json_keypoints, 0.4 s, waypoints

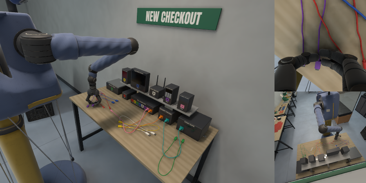R 502 36 18, 1 0 -100, 64 -77 0, 1, tips 0 -14 158, 15 5 159, -15 13 160. Base. Camera -145 -1050 787, 68 58 -45, 67 -74 6
{"arm": {"points": [500.7, 35.6, 137.8, 495.3, 44.3, 17.8, 508.6, 28.2, 17.8], "thumb": [0.0, -14.4, 158.2], "index": [15.2, 5.0, 159.3], "middle": [-15.2, 13.0, 159.9]}, "base": [0.0, 0.0, 0.000]}

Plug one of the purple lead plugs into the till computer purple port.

{"arm": {"points": [499.6, 37.2, 147.8, 494.2, 45.4, 27.8, 507.0, 30.0, 27.8], "thumb": [0.0, -11.6, 156.3], "index": [15.2, 4.0, 159.2], "middle": [-15.2, 10.5, 158.7]}}
